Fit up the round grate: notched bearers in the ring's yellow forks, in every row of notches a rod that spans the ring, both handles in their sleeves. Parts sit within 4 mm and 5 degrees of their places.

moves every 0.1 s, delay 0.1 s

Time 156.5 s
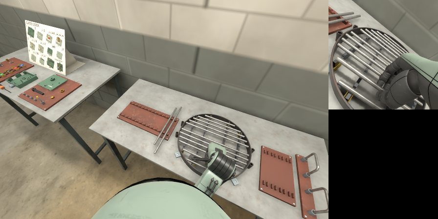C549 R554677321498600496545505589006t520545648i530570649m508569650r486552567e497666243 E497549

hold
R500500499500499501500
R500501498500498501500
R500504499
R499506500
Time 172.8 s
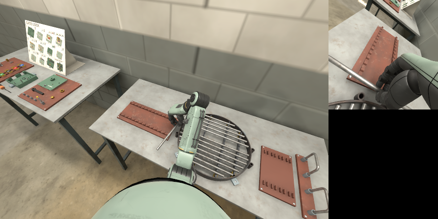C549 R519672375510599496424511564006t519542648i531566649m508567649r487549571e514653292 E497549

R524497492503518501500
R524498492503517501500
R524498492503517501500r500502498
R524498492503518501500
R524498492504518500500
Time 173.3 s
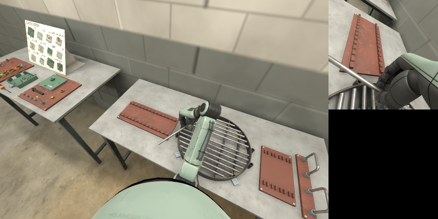C549 R532670371506600499450504586006t519542648i531566649m508567649r486551568e517657283 E497549

R523499492504517500500
R524500492503517501500
R524499492503517501500
R523499492503517500500
R523499492503518500500
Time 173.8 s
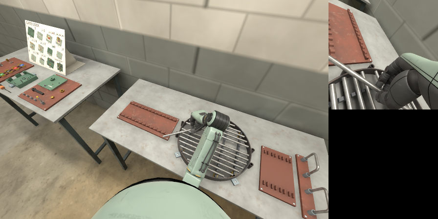C549 R546670366505600503482497598006t519542648i531566649m508567649r486552567e516660274 E497549

R523500492503518501500
R524500492504518501500
R524500492504517500500
R524501492503517500500
R523501492503518501500
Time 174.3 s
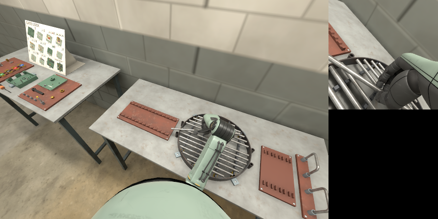C549 R559671362505600509516491598006t519542648i531566649m508567649r486552567e515662268 E497549

R524504491503518501500
R524506491503516500500
R520509493502511500500
R515512495501507500500
R508508497
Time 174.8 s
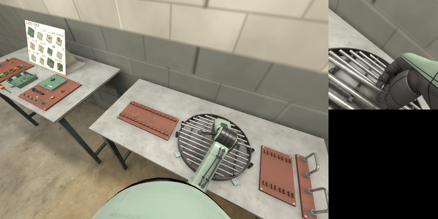C549 R572675358506599512543487589006t519541648i531566649m508567649r486552567e513663263 E497549

hold
hold
hold
hold
R501499501501502501500
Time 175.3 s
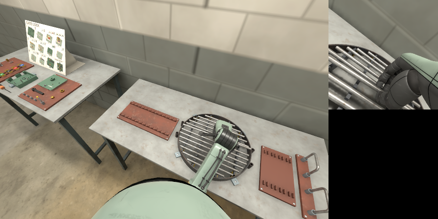C549 R573676358506599512544486589006t519541648i531566649m508567649r486552567e513664262 E497549

R501499501501503502500
R501502500
R500505499
R500507499
R500506500501500500500
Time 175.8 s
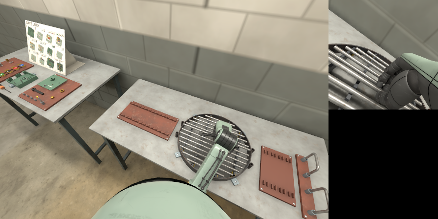C549 R573678358505599513547486587006t519541648i531566649m508567649r486552567e513664262 E497549

R499504500
R499502500
hold
hold
R500492499
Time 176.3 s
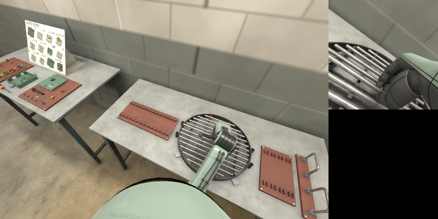C549 R573680358505599514547486587006t519541648i531566649m508567649r486552567e512664261 E497549

R500485499
R500482500
R500483500
R500489500
hold
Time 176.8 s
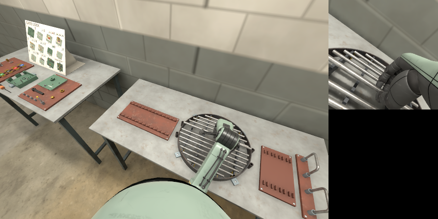C549 R573673358505599514547486587006t519541648i531566649m508567649r486552567e514663263 E497549

hold
R500501500
R500504500499500499500
R501506499
R501507499500501499500
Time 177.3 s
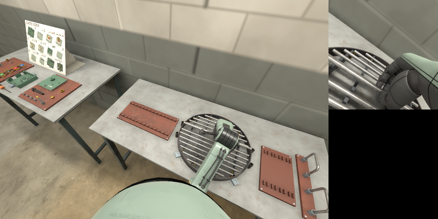C549 R574675358506599513547486587006t519541648i531566649m508567649r486552567e514663263 E497549

R500507499
R499506500
R499506500
R500507500
R500505500
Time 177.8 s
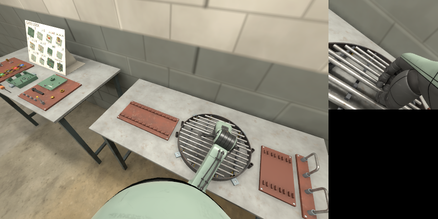C549 R574679358506599513547486587006t519541648i531566649m508567649r486552567e512664261 E497549

hold
R499500499
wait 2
R500499500t502518494i498491497m499491496
Rt501506499i499497499m500497499
Rt500499500i500501500m500501500
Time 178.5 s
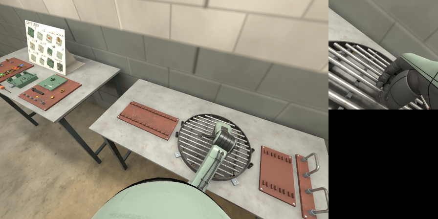C549 R574680358506599513547486587006t519541648i531566649m508567649r486552567e512664261 E497549

R500498499
R500496499i500501500
R500495500t500498500i500502500m500502500
R500496500t500497500i500505500m500504500r500498504
Rt500499500m500504500r500497507
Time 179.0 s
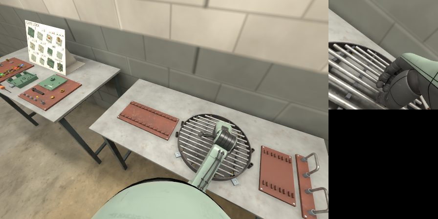C549 R574679358506599513547486587009t519540648i531568650m508568649r486552567e512664261 E497549

Rr500497508
Rm500502501r500499507
Rr500499505
R500496500i500501500r500500504e500495500
R500489500e500488500
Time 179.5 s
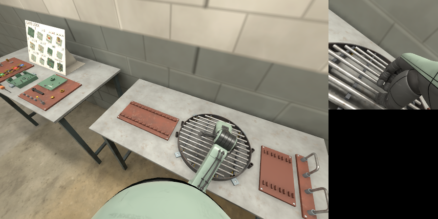C549 R574678358506599513547486587014t519539648i531572649m508573650r487549577e512664261 E497549

R500481500e500482501
R499476500e501480502
R499476500e501480502
R500478500e501480501
R500481500e501480501
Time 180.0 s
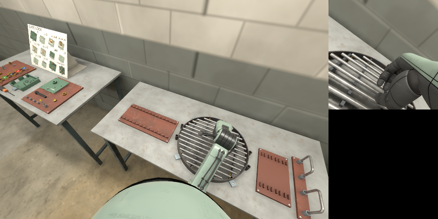C549 R574677358506599513547486587015t519539648i531573649m508573650r487549579e513664262 E497549

R500481500e500480500
R500480500e500480500
R500480500e500480500
R500483500e500480499
R500489500e498482498
